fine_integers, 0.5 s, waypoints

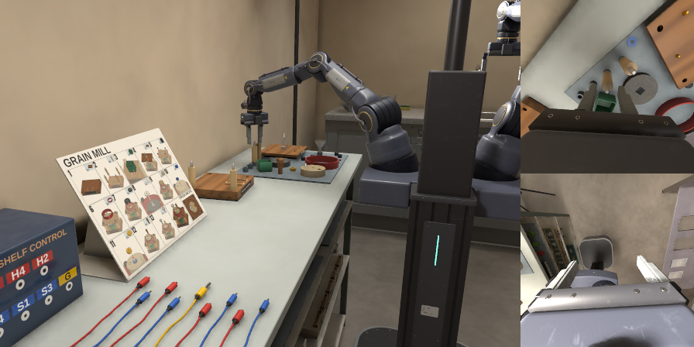R 403 -189 399, 0 0 -100, 0 -100 0, 110. L 301 736 118, 0 0 -100, 72 -69 0, 39. Base. Camera -1403 83 474, 90 33 -27, 35 -94 0
40278,-18884,39946,31415,-18,-26,11000,30089,73590,11795,28876,12326,-16,3899,0,0,0

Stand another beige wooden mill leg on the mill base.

40295,-18873,39937,31423,-19,-13,11000,30108,73563,5025,28876,12327,-11,3899,9,-19,-5
